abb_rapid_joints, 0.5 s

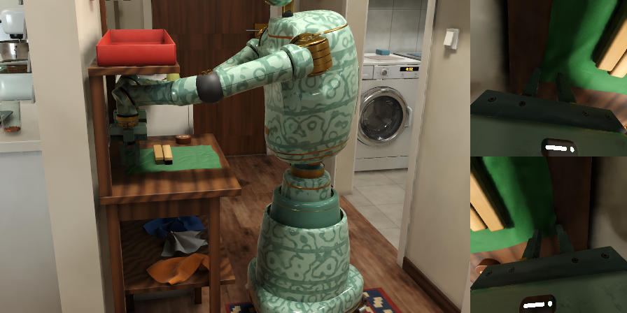R joints 65 -9 -17 47 145 125 64, 627 -94 812, 1 1 -100, 100 2 1, 31. L joints 86 9 -87 48 108 -97 -21, 628 106 813, 1 0 -100, -100 0 -1, 32. Torso joints 269. Base. Camera 567 1635 1324, -17 -93 -31, -98 18 0
T_ROB_R: MoveAbsJ [64.7,-9.0,-16.8,46.9,145.0,125.1,63.7], vmax, fine, tool0;
T_ROB_R: g_MoveTo 31.0;
T_ROB_L: MoveAbsJ [85.7,9.3,-86.6,48.0,107.7,-96.6,-21.3], vmax, fine, tool0;
T_ROB_L: g_MoveTo 32.0;
Set_torso [269.0];
Set_base [0.0,0.0,0.0];

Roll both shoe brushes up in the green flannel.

T_ROB_R: MoveAbsJ [63.4,-9.7,-15.2,45.7,144.9,121.9,65.2], vmax, fine, tool0;
T_ROB_L: MoveAbsJ [84.0,8.9,-86.8,47.0,105.9,-94.6,-22.5], vmax, fine, tool0;
Set_base [0.3,0.0,0.0];
